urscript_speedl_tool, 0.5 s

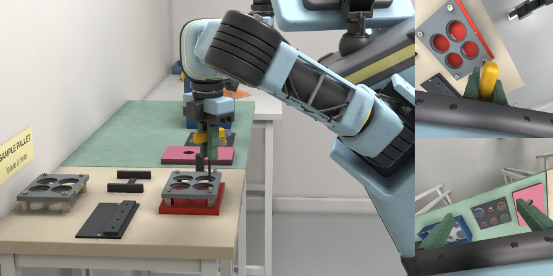R 153 264 1806, 0 100 0, -22 0 -98, 110. L -3 380 1277, 0 100 0, 63 0 -78, 15. Base. Camera 511, 0 26 96, 100 2 0

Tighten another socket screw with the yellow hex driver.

speedl(in_tool([0.000, 0.000, 0.000, 0.00, 0.00, 0.00]), a=5) # right
rq_move(0) # right
speedl(in_tool([0.000, 0.001, 0.002, 0.01, 0.00, -0.09]), a=5) # left
rq_move(254) # left
set_base([0.000, 0.000, 0.000])
